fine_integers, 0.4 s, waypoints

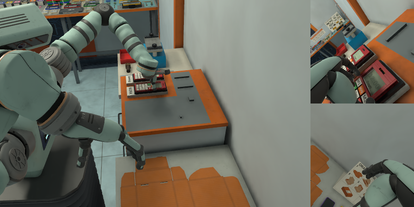R 364 -375 1307, 0 0 -100, 100 0 0, 81, tips 13 -10 103, 18 89 104, 3 90 105. L 443 394 953, 12 5 -99, 10 -99 -4, 33, tips 13 -9 92, 13 -72 93, 6 -38 54. Base. Camera 447 -695 1666, 0 80 -60, 100 -2 -4
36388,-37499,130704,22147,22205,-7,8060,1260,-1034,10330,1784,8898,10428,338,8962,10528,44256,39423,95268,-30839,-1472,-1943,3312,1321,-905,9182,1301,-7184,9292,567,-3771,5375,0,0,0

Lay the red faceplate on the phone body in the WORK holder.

36393,-37507,130703,22151,22210,-9,8060,1258,-1031,10331,1785,8896,10429,337,8960,10529,44296,39423,95051,-30720,-1472,-1919,1779,1237,-1350,9090,1354,-6589,9204,568,-3773,5366,0,-18,-2
